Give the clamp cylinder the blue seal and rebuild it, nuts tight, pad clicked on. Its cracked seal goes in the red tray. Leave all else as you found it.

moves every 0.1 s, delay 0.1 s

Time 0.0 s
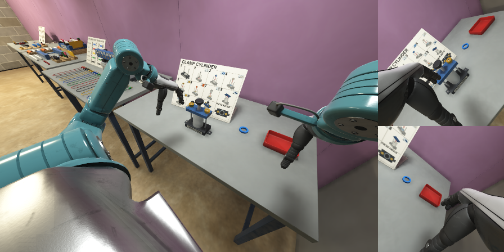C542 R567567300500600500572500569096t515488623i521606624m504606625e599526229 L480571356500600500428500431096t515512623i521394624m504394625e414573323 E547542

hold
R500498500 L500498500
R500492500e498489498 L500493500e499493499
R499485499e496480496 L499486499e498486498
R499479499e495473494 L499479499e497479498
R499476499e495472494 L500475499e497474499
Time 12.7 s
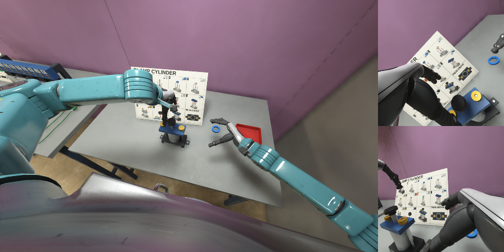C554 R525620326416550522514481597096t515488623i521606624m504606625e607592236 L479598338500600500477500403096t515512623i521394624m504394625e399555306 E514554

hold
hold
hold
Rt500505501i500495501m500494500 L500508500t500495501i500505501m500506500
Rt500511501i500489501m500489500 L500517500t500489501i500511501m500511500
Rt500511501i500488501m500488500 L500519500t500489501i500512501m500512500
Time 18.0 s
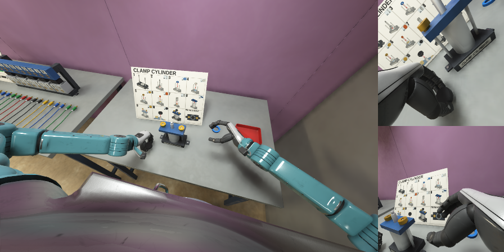C554 R525620326416550522514481597046t515516624i521577625m504577625e607592236 L444653326500600500477500403034t515477624i520428625m504427625e381564282 E514554

hold
Lt502476493i500517496m501509498
Lt501490498i500507499m500504499
Lt500501500i500499500m500499500
Lt500501500
Lt500501500i499498500m500498500
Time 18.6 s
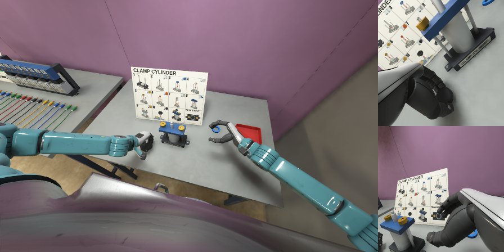C554 R525620326416550522514481597046t515516624i521577625m504577625e607592236 L445653326500600500477500403036t515478624i521427625m504427625e381564282 E514554

Lt500501500i500498500m500498500
Lt500504500i500496500m500495500
Lt500511500i500490500m500491500
Li500492500
Li500496500m500496500
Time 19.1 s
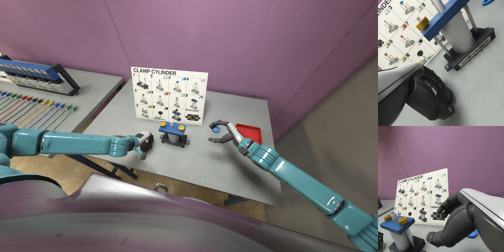C554 R525620326416550522514481597046t515516624i521577625m504577625e607592236 L444653326500600500477500403047t515483624i521421626m504421625e381564282 E514554

Lt500502500
hold
hold
L500490500
L500476500
L499470500
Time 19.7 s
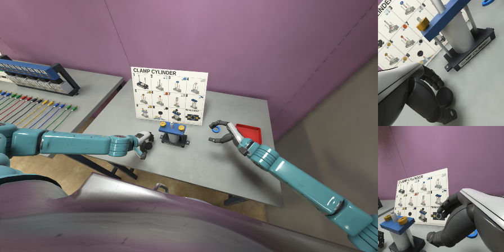C554 R525620326416550522514481597046t515516624i521577625m504577625e607592236 L445652326500600500477500403058t515490624i521417626m504417625e381563282 E514554

L500473500
L500483500
L500493501
hold
L500500500
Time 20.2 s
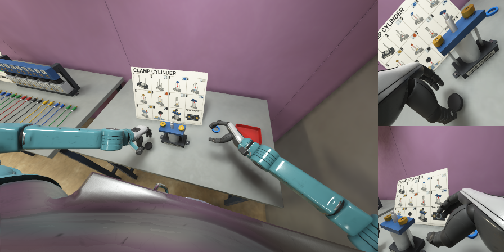C554 R525620326416550522514481597046t515516624i521577625m504577625e607592236 L444641326500600500477500403058t515490624i521417626m504417625e378557281 E514554

hold
Li500499500
Lt500504501i500495501m500508498
Lt500512501i498487501m501523485
Lt500518500i496482499m502537463
Lt500517498i495484497m502529457
Lm501514471
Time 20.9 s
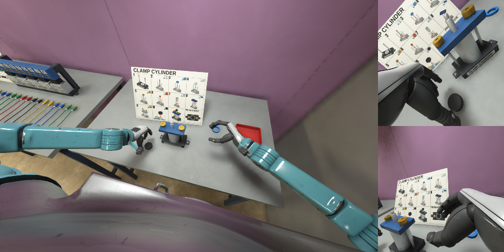C554 R525620326416550522514481597046t515516624i521577625m504577625e607592236 L444641326500600500477500403065t515505625i518400626m505449599e378557281 E514554

Lm501504488
Lt500502499m500501494
Lm500500495
L500495500t500497501i500504501
L500484500t500491501i500510501
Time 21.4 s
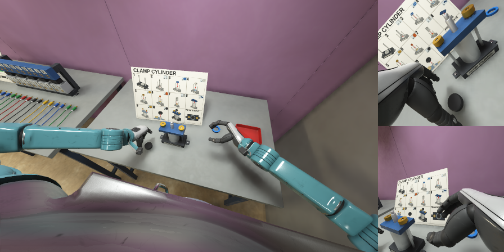C554 R525620326416550522514481597046t515516624i521577625m504577625e607592236 L444641326500600500477500403070t515512623i515395624m506457575e378557281 E514554

L500470501t500485501i500513501
L500458501t500487500i500510499
L501451501500503500500t500489500i500510500
L504449502500510500500t500488500i500512500
L511452507500516500500t500486500i500512500
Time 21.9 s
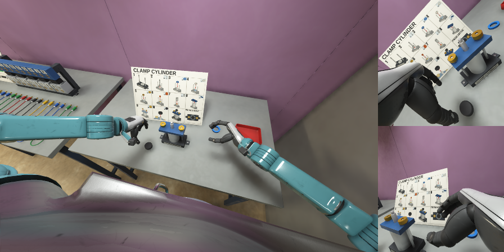C554 R525620326416550522514481597046t515516624i521577625m504577625e607592236 L445621326500600500473500404044t515494624i515414626m506456574e374549278 E514554

L523462515499518500500t500488500i500511500
L533475521499518500500t500499500i500503500
L540490526500519500500t501488498i501514498m500500498e523512536
L540505525500519500500t500499500i500503500m501500500
L531520520500518500500t500497500
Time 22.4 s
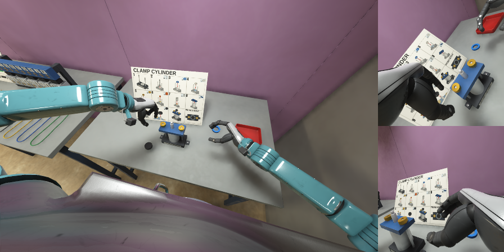C554 R525620326416550522514481597046t515516624i521577625m504577625e607592236 L460607336500600500443500418020t516478624i516430625m506457573e378548285 E514554

L519530512500518500500m500500501
L508529505501519500500
L502524501501519499500
L500519500500518499500
L499515500500521500500
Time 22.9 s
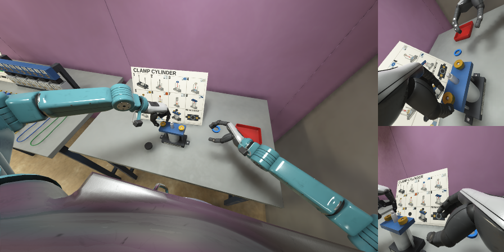C554 R525620326416550522514481597046t515516624i521577625m504577625e607592236 L467620340500600500419500441021t515479624i516428626m506457574e386554294 E514554

L499508500500528500500
L499502500500533500500
L500500500500538500500
L500500500500543500500
L501499500500548500500
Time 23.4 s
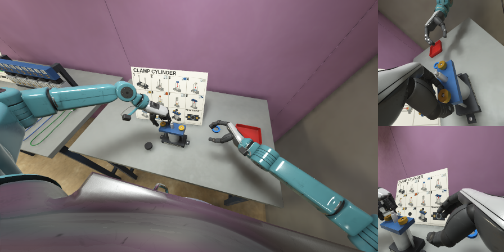C554 R525620326416550522514481597046t515516624i521577625m504577625e607592236 L467623341499600500400499494021t515479624i516428626m506457574e389555298 E514554

L501499500500553500500e534508524
L501500499500556500500
L501500500500557500500e546502527
L501500500500557500500
L500500500500557501500
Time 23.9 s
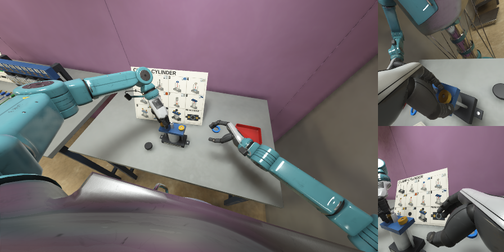C554 R525620326416550522514481597046t515516624i521577625m504577625e607592236 L467623340501600500439501580021t515479624i516428626m506457574e408558310 E514554

L499500500501558501500e545495517
L499500500501558502500
L499499501501557502500
L500500501501557501500e525487508
L500500501501555501500e518480507
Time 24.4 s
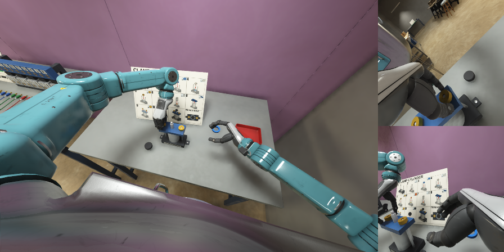C554 R525620326416550522514481597046t515516624i521577625m504577625e607592236 L467623340501600499538500593021t515479624i516428626m506457574e428557318 E514554

L499500500501537501500
L499500500
hold
hold
hold
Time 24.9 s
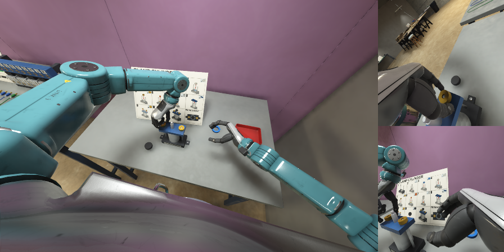C554 R525620326416550522514481597046t515516624i521577625m504577625e607592236 L467623340500600500573500568021t515479624i516428626m506457574e433552320 E514554

Lt500495500i500505500
Lt500489500
Lt500495500i500506500
Lt500496500i500506500
Lt500502500i500506500
Lt500492498i500507498m500500499
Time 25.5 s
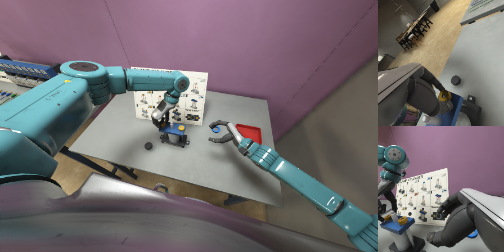C554 R525620326416550522514481597046t515516624i521577625m504577625e607592236 L467623341500600500573500568012t515473625i515434626m506457574e433552320 E514554

Lt501483495i502514495m500500497
Lt502476492i503520492
L501500500500495500500m500500497
L501499500500484500500i503521493m500500497
L501499500500471500500m500500497e496501499
L501499500500458500500m500500497
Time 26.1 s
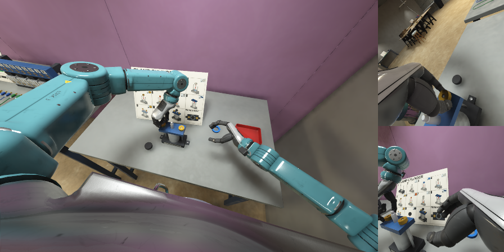C554 R525620326416550522514481597046t515516624i521577625m504577625e607592236 L467623341500600500566500576010t515471624i515436625m506456570e433552320 E514554

L500499500500450500500
L500499500500446500500i504521492m500500497
L501499500500446500500e467503492
L501499500500446499500m500500497
L500499500500446499500
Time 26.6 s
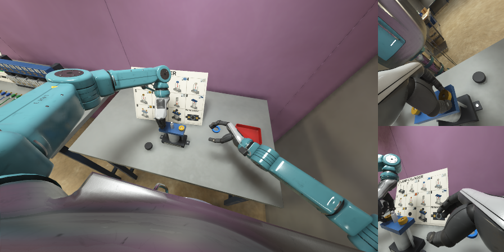C554 R525620326416550522514481597046t515516624i521577625m504577625e607592236 L467623340499600500483500599009t515471624i516436625m506456566e422555317 E514554

L500499500500446500500e455497481
L500499500500447500500m500499498
L500499501500447499500
L500499501500448499500
L500499501500452500500e469487479
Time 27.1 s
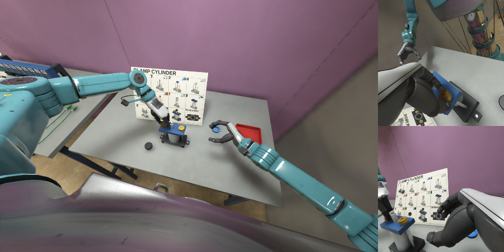C554 R525620326416550522514481597046t515516624i521577625m504577625e607592236 L467623341499600500409499541010t514471624i517436625m506455563e399554306 E514554

L500500501501456500500
L500500501501460500500
L500499500500464499500
L500499500500466499500e491507489
L501500500500464500500t505478493e493519487
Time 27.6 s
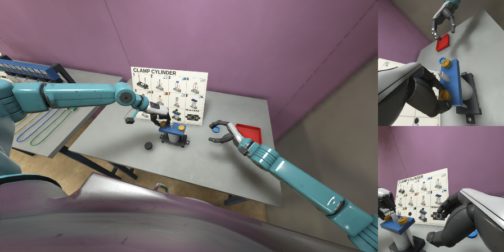C554 R525620326416550522514481597046t515516624i521577625m504577625e607592236 L467623341499600500406499465010t514471624i517436625m506455563e388549298 E514554

L501500500500460500500e497527488
L500500500500457500500e503529492
L500500500500452500500
L500499501501448500500
L500499501501446500500
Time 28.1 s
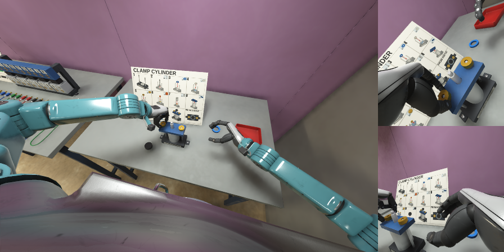C554 R525620326416550522514481597046t515516624i521577625m504577625e607592236 L467623340500600499454499411010t514471624i517436625m506455563e388561294 E514554

L501499500501450500500
L501499500500469501500e525515512
L501499500500488501500
hold
hold
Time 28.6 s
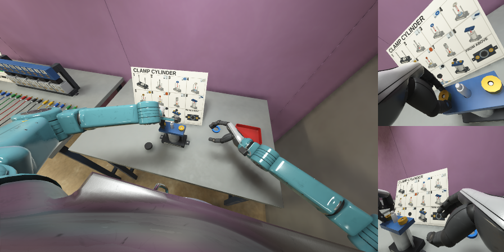C554 R525620326416550522514481597046t515516624i521577625m504577625e607592236 L467623340501600500519500402010t514471624i516436625m506455563e400571299 E514554

Lt506479493i502519493
L500499500500502501500t503490497i501509497
L500499500500508500500t499500500i501500500
L500500500500526500500t499501500i500499500
L500500500499544500500t499501500i500499500
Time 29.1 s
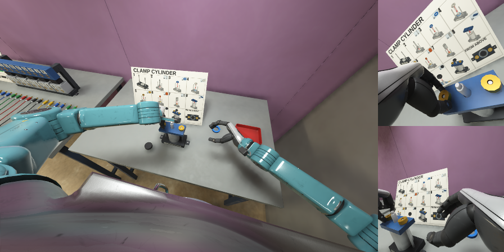C554 R525620326416550522514481597046t515516624i521577625m504577625e607592236 L467623341500600500515500401012t515472624i516435625m506455563e399571299 E514554

L499500499499553500500t500501500i500498500
L499501499500554500500t499502500i500497500e475470490
L499501500500549499500t499503500i500497500
L499500501500542499500t500503500m500501504
L499500501499538499500t501502500i499499500m500502507
